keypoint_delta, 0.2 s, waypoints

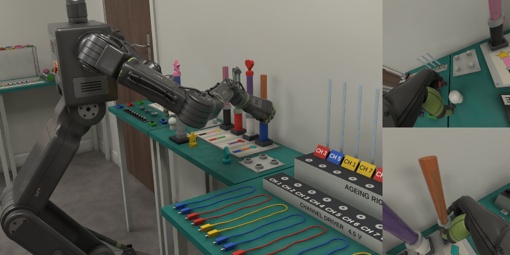R 240 487 1589, 18 75 64, 96 0 -27, 17, tips 15 24 124, 15 69 125, 7 44 71, -10 40 63, -21 39 57. L -112 526 1869, 0 100 0, -58 0 -81, 33, tips 15 -14 124, 15 -80 125, 6 -43 74, -10 -40 66, -22 -39 59. Base. Camera 1352, -2 31 95, 100 6 0

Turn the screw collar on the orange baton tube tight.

R481500509554500485522500482t501513497i501488497m500500497r500500497l501501498 L500500500503501504498501496t500500500m500500500r500500499l500500500 B500500500
